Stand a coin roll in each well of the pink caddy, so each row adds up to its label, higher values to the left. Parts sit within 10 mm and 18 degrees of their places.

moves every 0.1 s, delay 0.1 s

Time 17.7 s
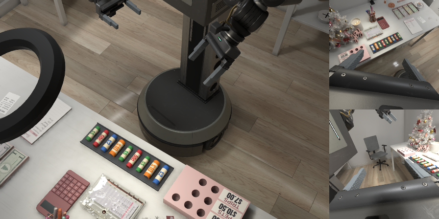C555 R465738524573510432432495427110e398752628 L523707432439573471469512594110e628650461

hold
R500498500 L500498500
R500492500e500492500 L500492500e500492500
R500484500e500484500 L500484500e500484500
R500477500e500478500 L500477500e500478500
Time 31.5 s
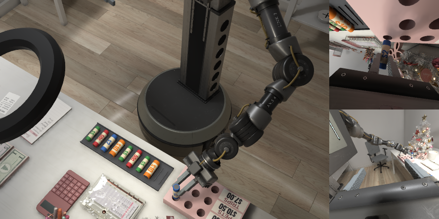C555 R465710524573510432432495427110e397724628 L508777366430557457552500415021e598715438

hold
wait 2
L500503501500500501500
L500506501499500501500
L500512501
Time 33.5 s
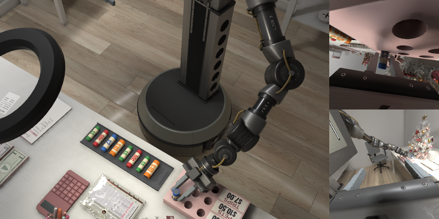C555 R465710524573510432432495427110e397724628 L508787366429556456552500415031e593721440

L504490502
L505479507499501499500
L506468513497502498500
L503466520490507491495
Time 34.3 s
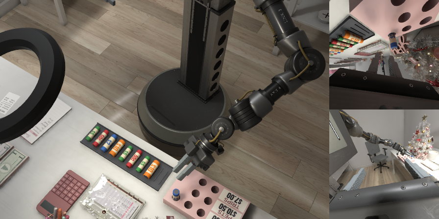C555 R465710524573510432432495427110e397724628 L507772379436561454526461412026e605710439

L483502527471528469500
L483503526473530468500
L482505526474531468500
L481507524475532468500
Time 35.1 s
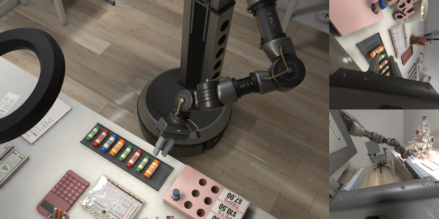C555 R465710524573510432432495427110e397724628 L493776399456575451418444487026e590710432

L484514519483536468500
L485515515485534471500
L487518511489530475500
L491517507492522482500
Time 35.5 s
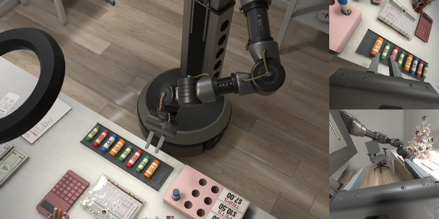C555 R465710524573510432432495427110e398724628 L486782406465580452410485540026e575711429

L494516503496513490500
L498512500499505496500
L499506500500501499500
hold
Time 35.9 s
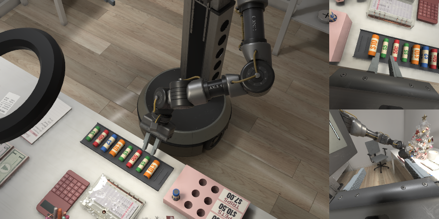C555 R465710524573510432432495427110e397724628 L484788407469582453417500555026e569712429

L500500500
hold
L500500499
L499505497
L497510494
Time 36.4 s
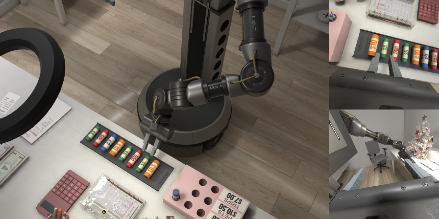C555 R465710524573510432432495427110e398724628 L484789407469582453417500555026e568713429

L495514492
L493515491
L494514492
L496512494
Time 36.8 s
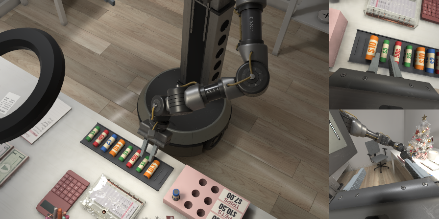C555 R465710524573510432432495427110e398724628 L481794404469583453417500555026e566715430

L497508496
L498504498500500500474
hold
L500500500
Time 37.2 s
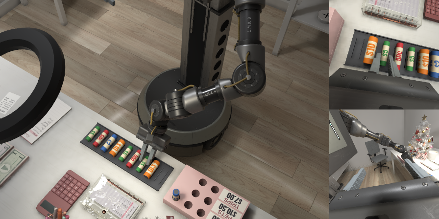C555 R465710524573510432432495427110e398724628 L480797402469583453417500555018e564716431

hold
L500499500
L500493500
L501483499500499501500
L505471494501495505500
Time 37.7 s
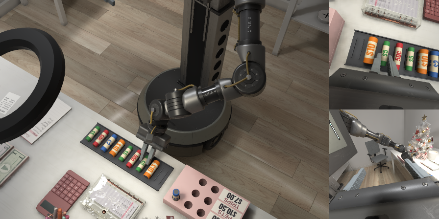C555 R465710524573510432432495427110e398724628 L480796402469583453416500555017e564716431

L510463490504488509500
L516461483508478518500
L520464477512469526500
L524469473515464530500
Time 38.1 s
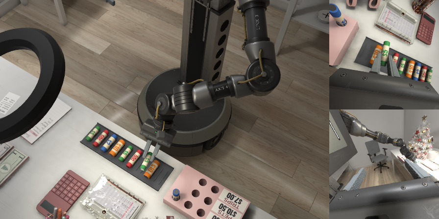C555 R464710524573510432432495427110e398724628 L485781397465580452408480534017e572711429

L524473473517464532500e539489503
L524477473519465533500
L524480472520466532500
L525483472522466532500
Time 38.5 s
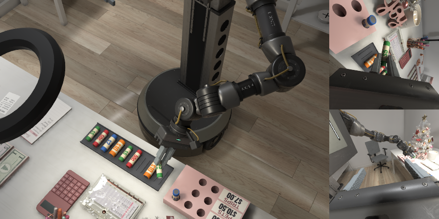C555 R465710524573510432432495427110e397724628 L495771386454574451424439478017e588707430

L525485473523467532500
L525487473525468533500
L524490473527469532500
L523494474528470532500
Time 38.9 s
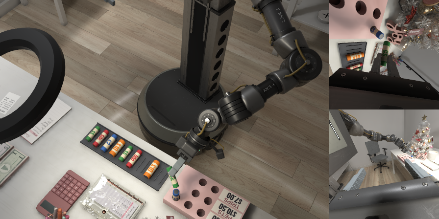C555 R465710524573510432432495427110e397724628 L505765374444568452478432430017e600704433

L522497475529471531500
L521503477531473531500
L519510478531475529500
L516522483526480523500
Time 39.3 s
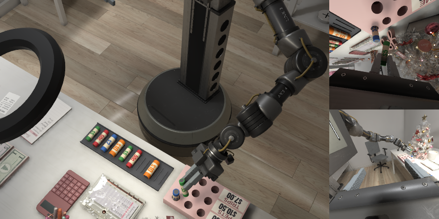C555 R465710524573510432432495427110e397724628 L514765364434560456533471410017e604706436

L511530488518486516500
L506530494509492508500
L502521498503497503500
L500510500
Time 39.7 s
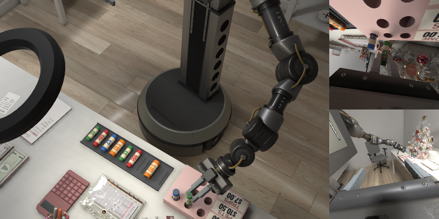C555 R465710524573511432432495427110e397724628 L518776359430557457552500415017e600714438

L500503501
hold
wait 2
L500503500
L500507501500500499500
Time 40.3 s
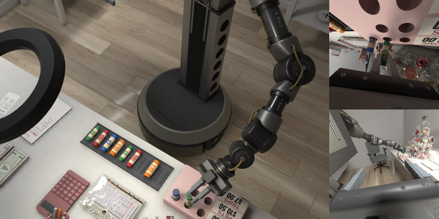C555 R465710524573510432432495427110e397724628 L518778360429557457552500415017e599715439

L499513501
L500516500
L500517500
L500514500
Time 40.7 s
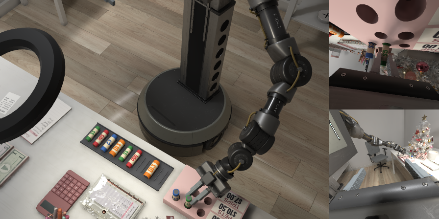C555 R465710524573510432432495427110e397724628 L518783360430557458552500414017e597718439

L500510500
L500507500
hold
hold
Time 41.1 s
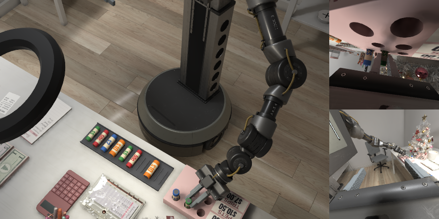C555 R465710524573510432432495427110e397724628 L518788360430557457552500415017e594720440

hold
L501500500500500500510
L501500500500500500509
hold
L500500501
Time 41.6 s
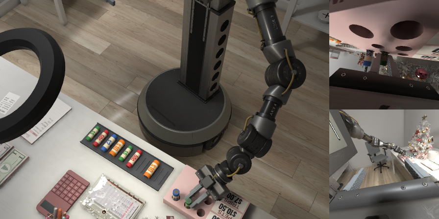C555 R465710524573510432432495427110e397724628 L518788360430557457552500415027e594720440

L501497502
L504490503
L504482508499501499500
L501476517496503497500e527483502
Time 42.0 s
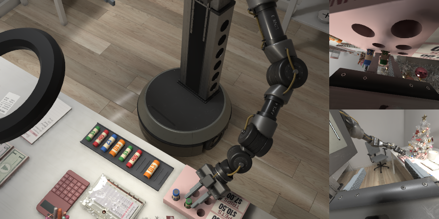C555 R465710524573510432432495427110e397724628 L519786360430557457552500415026e596719440

L493476527489508491500
L483481533480515483500
L473488537474521476500
L468493538471525472500
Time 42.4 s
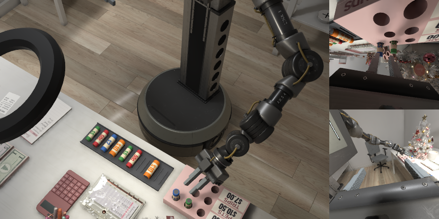C555 R465710524573510432432495427110e397724628 L516777370433560456541480411026e606712441

L466496538470527470500
L465499539470529469500
L465501538472530469500
L465503537474531468500
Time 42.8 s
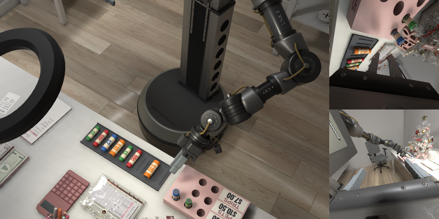C555 R465710524573510432432495427110e397724628 L503775386442566452490436424026e602712438

L465504535476532468500
L465505535477533468500
L466506533478533468500
L466508532479535468500
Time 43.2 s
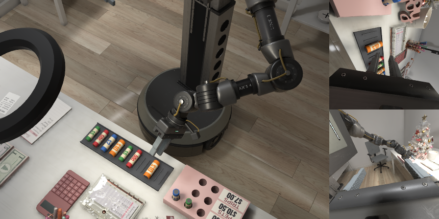C555 R465710524573510432432495427110e397724628 L489777401452573451433434466026e588716435

L468509530481535468500
L470511528483536469500
L473512523486534471500e447496496
L478514517489529475500
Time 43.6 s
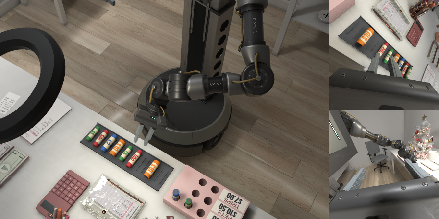C555 R465710524573510432432495427110e397724628 L475781414462578451408470524026e566718432

L484515511492521482500
L492516505496512490500
L497512501499505496500
L499505500
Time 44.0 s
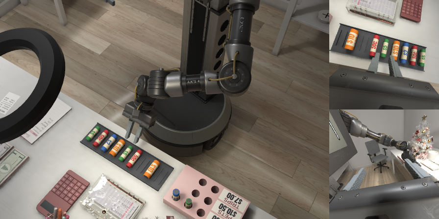C555 R464710524573510432432495427110e397724628 L468787419468582452416499554026e552717432

L500501500500500500500
hold
L500500500
hold
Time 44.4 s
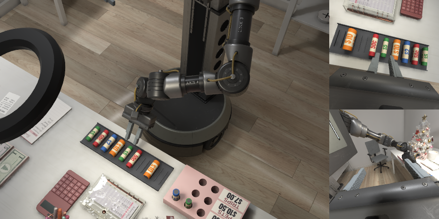C555 R465710524573510432432495427110e397724628 L468788419468582452417500555026e552717432

L498505497
L496510494
L494514491
L493515490
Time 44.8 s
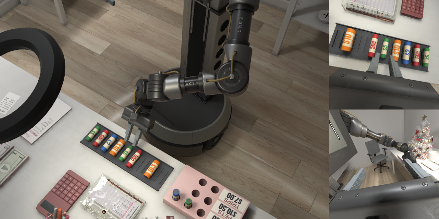C555 R465710524573510432432495427110e398724628 L467791417469582452417500555026e551717433

L494514491
L495511494
L497507496
L499504498500499500473
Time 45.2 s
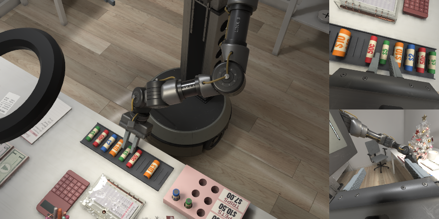C555 R465710524573510432432495427110e397724628 L464796414469582452417500555026e548718433

L500502499
hold
hold
hold
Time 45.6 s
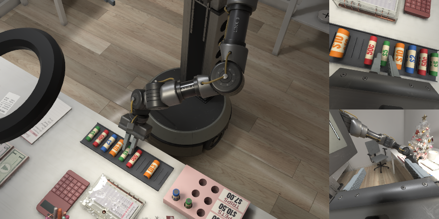C555 R465710524573510432432495427110e397724628 L464798413469582452416500554017e548719434

hold
L500498500
L500492500
L501483498500499501500
L508472492502495505500
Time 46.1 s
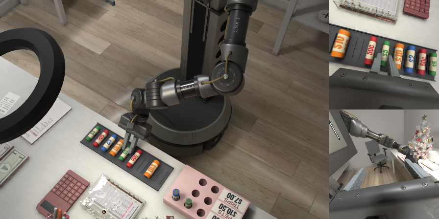C555 R465710524573510432432495427110e397724628 L464796413469582452416500554017e548718434

L516463486504489509500
L526461476508479517500
L534464469512470525500
L540470463515465531500
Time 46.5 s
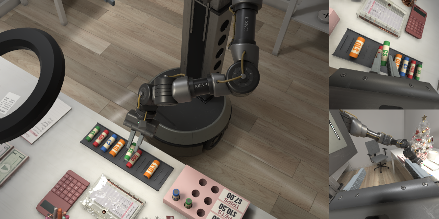C555 R464710524573510432432495427110e397724628 L472781406465580452408481535017e558715430

L542473461517463532500
L543476460519463533500
L542479461520465533500
L542483461521467532500
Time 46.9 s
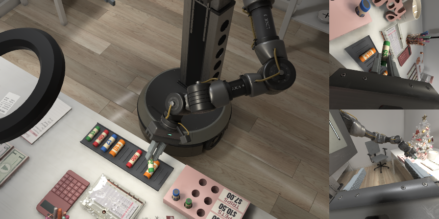C555 R465710524573510432432495427110e397724628 L489771390455574451424439477017e582711431

L543485460523467533500e541484507
L541488461525468532500
L541490462527469532500
L540493464529470532500
